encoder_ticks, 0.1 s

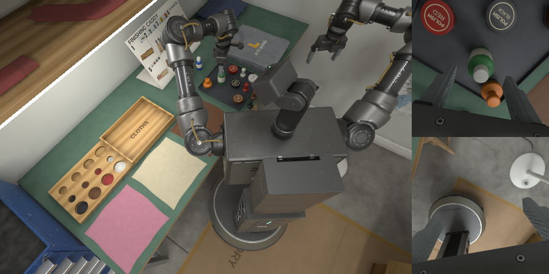R joints -46 143 60 103 -80 33 144, 516 -290 198, 0 0 -100, 10 -100 0, 110. L joints 121 14 -119 89 -70 29 -119, 575 167 114, 0 0 -100, -98 21 0, 64. Torso joints 586. Base. Camera -256 241 958, 45 2 -89, -3 -100 -4
1522,3679,2728,3217,1137,2421,3692,110,3422,2207,693,3066,1252,2380,692,64,586,0,0,2048

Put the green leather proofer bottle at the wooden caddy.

1522,3679,2729,3218,1137,2421,3692,110,3384,2211,686,3077,1271,2340,703,64,586,0,0,2048
